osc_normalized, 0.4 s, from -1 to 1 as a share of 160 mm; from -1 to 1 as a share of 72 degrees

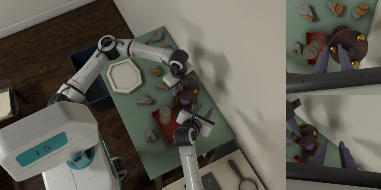R 579 29 270, 64 45 -63, 58 -82 0, 34. L 533 191 186, 0 0 -100, 96 27 0, 27. Base. Camera 235 -337 1370, 11 43 -89, 91 -40 -8

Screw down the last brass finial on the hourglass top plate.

[0.000, 0.000, 0.000, 0.000, 0.000, 0.000, 0.46, 0.000, 0.000, 0.000, 0.000, 0.000, 0.000, 1.00, 0.000, 0.000, 0.000]
